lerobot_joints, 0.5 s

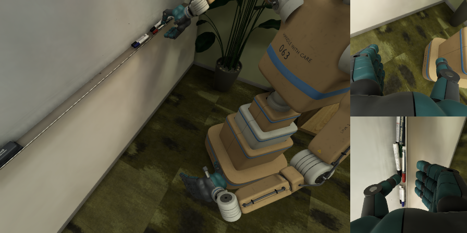R joints -16 91 121 30 -69 -88, 462 -631 897, 51 -57 -65, -46 45 -76, 41, tips 0 -35 180, 43 31 183, 14 31 183, -14 31 183, -43 31 183. L joints 21 21 62 65 -85 6, 506 209 586, 3 -69 -73, -97 -21 16, 156, tips 0 93 180, 43 -90 184, 14 -90 184, -14 -90 184, -43 -90 184. Torso joints 421. Camera 718 432 1478, -16 -55 -82, -96 27 1
{"right_j1.pos": -15.9, "right_j2.pos": 91.3, "right_j3.pos": 121.2, "right_j4.pos": 29.5, "right_j5.pos": -68.5, "right_j6.pos": -88.1, "right_grip.pos": 26, "right_thumb_x.pos": 0.0, "right_thumb_y.pos": -35.0, "right_thumb_z.pos": 180.0, "right_index_x.pos": 42.7, "right_index_y.pos": 31.4, "right_index_z.pos": 183.4, "right_middle_x.pos": 14.2, "right_middle_y.pos": 31.4, "right_middle_z.pos": 183.4, "right_ring_x.pos": -14.2, "right_ring_y.pos": 31.4, "right_ring_z.pos": 183.4, "right_little_x.pos": -42.7, "right_little_y.pos": 31.4, "right_little_z.pos": 183.4, "left_j1.pos": 20.6, "left_j2.pos": 21.2, "left_j3.pos": 62.4, "left_j4.pos": 65.1, "left_j5.pos": -84.6, "left_j6.pos": 5.9, "left_grip.pos": 100, "left_thumb_x.pos": 0.0, "left_thumb_y.pos": 93.2, "left_thumb_z.pos": 180.5, "left_index_x.pos": 42.7, "left_index_y.pos": -90.4, "left_index_z.pos": 183.8, "left_middle_x.pos": 14.2, "left_middle_y.pos": -90.4, "left_middle_z.pos": 183.8, "left_ring_x.pos": -14.2, "left_ring_y.pos": -90.4, "left_ring_z.pos": 183.8, "left_little_x.pos": -42.7, "left_little_y.pos": -90.4, "left_little_z.pos": 183.8, "t1.pos": 420.6}

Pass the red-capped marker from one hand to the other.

{"right_j1.pos": -20.1, "right_j2.pos": 96.4, "right_j3.pos": 119.1, "right_j4.pos": 30.2, "right_j5.pos": -62.8, "right_j6.pos": -84.0, "right_grip.pos": 26, "right_thumb_x.pos": 0.0, "right_thumb_y.pos": -34.9, "right_thumb_z.pos": 180.1, "right_index_x.pos": 42.7, "right_index_y.pos": 31.7, "right_index_z.pos": 184.0, "right_middle_x.pos": 14.2, "right_middle_y.pos": 31.7, "right_middle_z.pos": 184.0, "right_ring_x.pos": -14.2, "right_ring_y.pos": 31.7, "right_ring_z.pos": 184.0, "right_little_x.pos": -42.7, "right_little_y.pos": 31.7, "right_little_z.pos": 184.0, "left_j1.pos": 20.6, "left_j2.pos": 21.2, "left_j3.pos": 62.4, "left_j4.pos": 65.1, "left_j5.pos": -84.6, "left_j6.pos": 5.9, "left_grip.pos": 100, "left_thumb_x.pos": 0.0, "left_thumb_y.pos": 93.4, "left_thumb_z.pos": 181.0, "left_index_x.pos": 42.7, "left_index_y.pos": -90.6, "left_index_z.pos": 184.1, "left_middle_x.pos": 14.2, "left_middle_y.pos": -90.6, "left_middle_z.pos": 184.1, "left_ring_x.pos": -14.2, "left_ring_y.pos": -90.6, "left_ring_z.pos": 184.1, "left_little_x.pos": -42.7, "left_little_y.pos": -90.6, "left_little_z.pos": 184.1, "t1.pos": 420.6}
